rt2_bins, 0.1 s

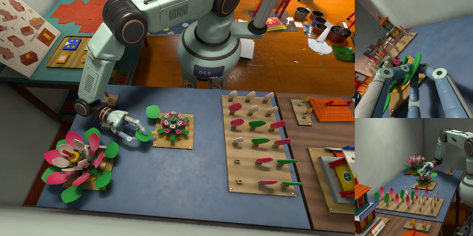R 427 -257 64, 35 91 -22, 25 -31 -92, 0, tips 0 -9 147, 6 4 146, -6 4 146. Base. Camera 687 -100 652, -50 -5 -86, -7 100 -1

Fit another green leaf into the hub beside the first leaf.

0 127 129 127 130 128 128 255 128 128 128 128 128 128 128 128 128 128 128 128
